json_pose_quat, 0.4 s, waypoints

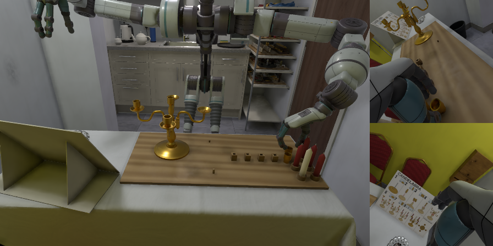R 604 -510 486, 0 0 -100, 100 0 0, 119, tips 21 -14 152, 30 130 154, 6 130 155. L 582 411 75, 0 0 -100, -19 98 0, 38, tips 21 -29 153, 34 -87 155, 9 -87 155. Base. Camera 1419 96 565, -88 -14 -46, -16 99 1
{"right": {"position": [0.604, -0.510, 0.486], "rotation": [0.001, -0.707, -0.707, 0.001], "gripper": 0.119, "thumb": [0.021, -0.014, 0.152], "index": [0.030, 0.130, 0.154], "middle": [0.006, 0.130, 0.155]}, "left": {"position": [0.582, 0.411, 0.075], "rotation": [0.002, -0.095, 0.996, 0.002], "gripper": 0.038, "thumb": [0.021, -0.029, 0.153], "index": [0.034, -0.087, 0.155], "middle": [0.009, -0.087, 0.155]}, "base": [0.000, 0.000, 0.000]}

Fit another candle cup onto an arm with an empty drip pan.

{"right": {"position": [0.604, -0.509, 0.486]}, "left": {"position": [0.581, 0.410, 0.052], "gripper": 0.026, "thumb": [0.021, -0.033, 0.153], "index": [0.034, -0.079, 0.155], "middle": [0.009, -0.079, 0.154]}}
